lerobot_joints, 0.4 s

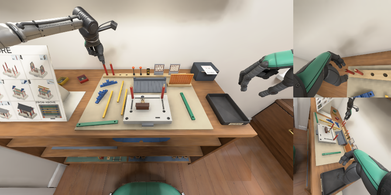R joints 148 98 -108 120 113 -80 -24, 419 -330 188, 2 1 -100, 64 77 2, 31, tips 15 24 124, 24 69 125, 6 70 125, -10 40 66, -21 39 60. L joints 119 32 -106 62 73 -71 64, 737 255 126, 0 -1 -100, -87 -49 1, 28, tips 15 -25 125, 24 -68 125, 6 -69 125, -10 -40 66, -21 -39 59. Torso joints 152. Base. Head 0 33. Camera 196 0 390, 68 0 -73, 0 -100 0
{"right_j1.pos": 148.0, "right_j2.pos": 98.4, "right_j3.pos": -108.5, "right_j4.pos": 119.6, "right_j5.pos": 113.1, "right_j6.pos": -79.7, "right_j7.pos": -24.3, "right_grip.pos": 32, "right_thumb_x.pos": 14.7, "right_thumb_y.pos": 23.8, "right_thumb_z.pos": 124.4, "right_index_x.pos": 23.6, "right_index_y.pos": 69.0, "right_index_z.pos": 125.4, "right_middle_x.pos": 6.1, "right_middle_y.pos": 69.7, "right_middle_z.pos": 124.9, "right_ring_x.pos": -9.5, "right_ring_y.pos": 39.8, "right_ring_z.pos": 66.3, "right_little_x.pos": -21.4, "right_little_y.pos": 39.4, "right_little_z.pos": 59.5, "left_j1.pos": 119.2, "left_j2.pos": 31.7, "left_j3.pos": -105.8, "left_j4.pos": 62.1, "left_j5.pos": 72.6, "left_j6.pos": -70.5, "left_j7.pos": 63.9, "left_grip.pos": 29, "left_thumb_x.pos": 14.9, "left_thumb_y.pos": -25.1, "left_thumb_z.pos": 124.7, "left_index_x.pos": 23.8, "left_index_y.pos": -68.2, "left_index_z.pos": 125.4, "left_middle_x.pos": 6.2, "left_middle_y.pos": -68.6, "left_middle_z.pos": 125.4, "left_ring_x.pos": -9.7, "left_ring_y.pos": -40.3, "left_ring_z.pos": 66.1, "left_little_x.pos": -21.1, "left_little_y.pos": -39.2, "left_little_z.pos": 59.3, "t1.pos": 152.4, "forward.pos": 0.0, "left.pos": 0.0, "turn_left.pos": 0.0, "pan.pos": 0.0, "tilt.pos": 32.6}

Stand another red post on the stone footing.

{"right_j1.pos": 147.9, "right_j2.pos": 98.4, "right_j3.pos": -108.5, "right_j4.pos": 119.6, "right_j5.pos": 113.1, "right_j6.pos": -79.7, "right_j7.pos": -24.3, "right_grip.pos": 32, "right_thumb_x.pos": 14.9, "right_thumb_y.pos": 24.4, "right_thumb_z.pos": 124.4, "right_index_x.pos": 23.6, "right_index_y.pos": 69.2, "right_index_z.pos": 125.4, "right_middle_x.pos": 6.1, "right_middle_y.pos": 70.0, "right_middle_z.pos": 124.9, "right_ring_x.pos": -9.6, "right_ring_y.pos": 40.3, "right_ring_z.pos": 65.8, "right_little_x.pos": -21.3, "right_little_y.pos": 39.4, "right_little_z.pos": 59.6, "left_j1.pos": 118.0, "left_j2.pos": 31.6, "left_j3.pos": -107.5, "left_j4.pos": 62.0, "left_j5.pos": 72.1, "left_j6.pos": -68.2, "left_j7.pos": 65.5, "left_grip.pos": 30, "left_thumb_x.pos": 15.1, "left_thumb_y.pos": -25.0, "left_thumb_z.pos": 124.7, "left_index_x.pos": 23.8, "left_index_y.pos": -68.2, "left_index_z.pos": 125.4, "left_middle_x.pos": 6.1, "left_middle_y.pos": -68.7, "left_middle_z.pos": 125.4, "left_ring_x.pos": -9.8, "left_ring_y.pos": -40.4, "left_ring_z.pos": 66.1, "left_little_x.pos": -20.9, "left_little_y.pos": -39.1, "left_little_z.pos": 59.3, "t1.pos": 152.6, "forward.pos": 0.0, "left.pos": -0.1, "turn_left.pos": 0.0, "pan.pos": 0.0, "tilt.pos": 32.6}
